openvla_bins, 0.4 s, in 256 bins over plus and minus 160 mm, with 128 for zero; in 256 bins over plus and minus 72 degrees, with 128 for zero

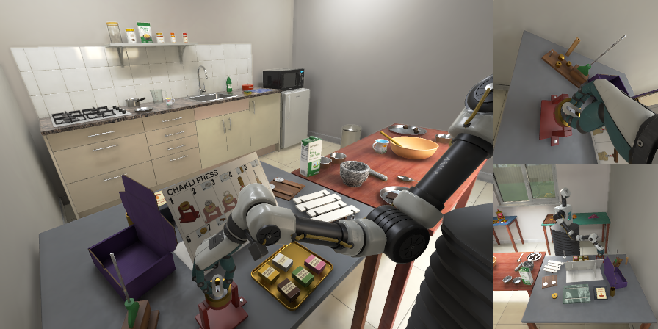R -70 278 555, 5 91 42, -98 11 -13, 21, tips 16 27 125, 23 63 125, 6 63 125, -10 41 65, -22 39 59. Base. Camera 594, -5 -91 -41

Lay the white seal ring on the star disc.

128 128 128 128 128 128 136 128 116 129 128 142 129 128 142 128 128 128 129 128 128 128 128 128 128
